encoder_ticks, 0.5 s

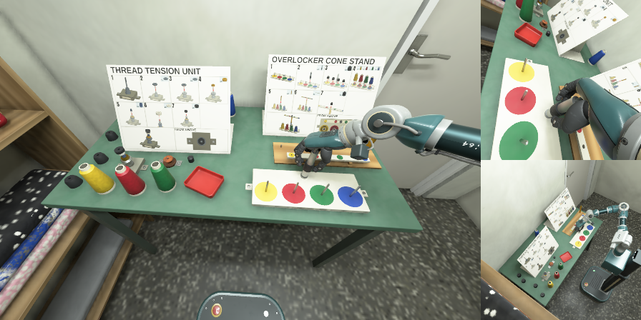R joints 121 67 -129 111 -65 43 156, 486 -192 74, -5 3 -100, 56 83 0, 33, tips 15 22 124, 24 70 125, 6 71 125, -10 40 64, -22 40 57. Torso joints 555. Base. Head 3 49. Camera 130 0 493, 66 4 -75, 5 -100 0
3425,2810,584,3314,1311,2539,3817,33,15,22,124,24,70,125,6,71,125,-10,40,64,-22,40,57,555,0,0,2048,2082,2604

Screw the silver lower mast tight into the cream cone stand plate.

3291,2758,746,3182,1493,2773,3339,32,15,23,124,24,70,125,6,70,125,-10,40,66,-22,40,59,555,0,0,2048,2082,2604
